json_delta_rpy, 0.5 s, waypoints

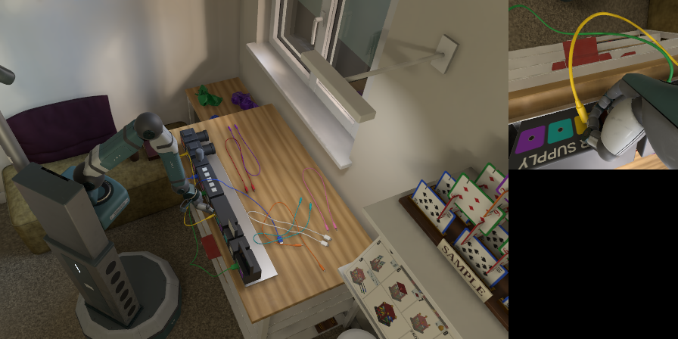R 321 -394 836, 15 -88 -44, 34 47 -81, 0, tips 18 41 104, 20 51 105, 7 45 63. Base. Camera -577 -973 2351, 61 27 -75, 44 -90 4

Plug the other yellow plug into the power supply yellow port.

{"arm": {"position": {"x": 0.5, "y": -2.6, "z": -2.1}, "rotation": {"roll": -0.8, "pitch": -1.6, "yaw": -1.4}, "thumb": {"thumb_x": 3.6, "thumb_y": 20.7, "thumb_z": -14.8}, "index": {"index_x": 4.6, "index_y": -19.6, "index_z": -14.7}, "middle": {"middle_x": 0.0, "middle_y": 0.0, "middle_z": -0.1}}}
